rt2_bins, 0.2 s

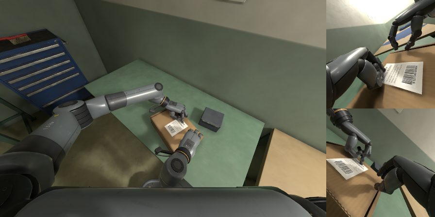R 346 -134 114, 41 -29 -86, 68 -54 50, 22, tips 17 27 124, 25 66 125, 6 65 124, -14 66 121. L 461 -110 95, -27 -40 -88, 21 86 -46, 0, tips 24 -44 81, 24 -49 124, 6 -44 75, -13 -40 67. Base. Head 0 52. Camera 124 1 640, 62 0 -79, 0 -100 0

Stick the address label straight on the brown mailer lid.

0 128 128 125 128 128 128 196 128 128 128 128 128 128 128 128 128 128 128 128 128 128 128 128 128 128 255 128 128 128 128 128 128 128 128 128 128 128 128 128 128 128 128 128
